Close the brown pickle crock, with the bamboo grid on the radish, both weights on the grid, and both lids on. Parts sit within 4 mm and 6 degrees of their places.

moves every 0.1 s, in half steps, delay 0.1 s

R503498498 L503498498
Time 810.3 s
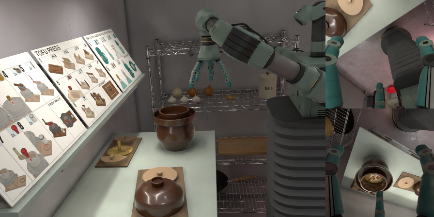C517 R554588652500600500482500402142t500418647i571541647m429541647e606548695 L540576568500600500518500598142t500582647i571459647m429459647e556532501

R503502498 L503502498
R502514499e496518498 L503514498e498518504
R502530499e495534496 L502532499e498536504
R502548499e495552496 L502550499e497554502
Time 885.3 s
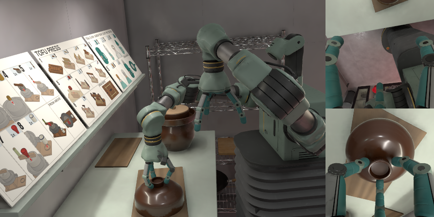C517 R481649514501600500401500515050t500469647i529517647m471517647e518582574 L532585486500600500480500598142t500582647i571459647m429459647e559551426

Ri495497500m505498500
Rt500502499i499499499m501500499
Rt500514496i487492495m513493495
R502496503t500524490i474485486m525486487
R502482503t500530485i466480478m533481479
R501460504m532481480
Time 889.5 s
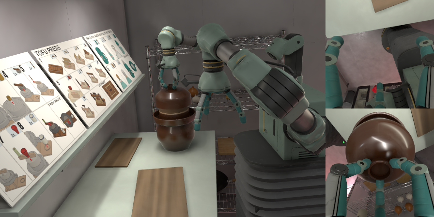C517 R503594643501600500463500593041t500473646i525515646m475515646e568556661 L532585486500600500480500598142t500582647i571459647m429459647e559551426

R502516496
R503526498
R503534498
R503538498
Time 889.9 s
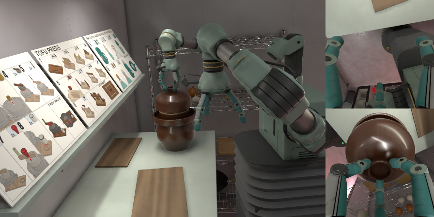C517 R503598643501600501464500593041t500473646i525515646m475515646e568559662 L532585486500600500480500598142t500582647i571459647m429459647e559551426

R503538498
R503540498
R503536498
R503530498
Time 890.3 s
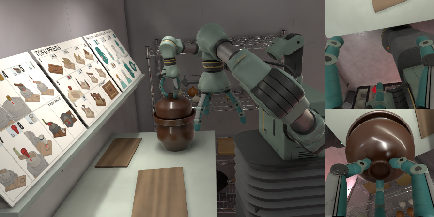C517 R503607643501600501464500593041t500473646i525515646m475514646e568565666 L532585486500600500480500598142t500582647i571459647m429459647e559551426

R503520498
R503512498
R503504498
hold
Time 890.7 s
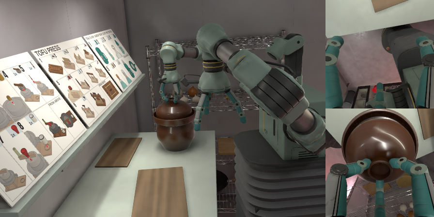C517 R503611643501600501464500593041t500473646i525515646m475515646e568567667 L532585486500600500480500598142t500582647i571459647m429459647e559551426

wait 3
R504494495
R504494492
hold
hold
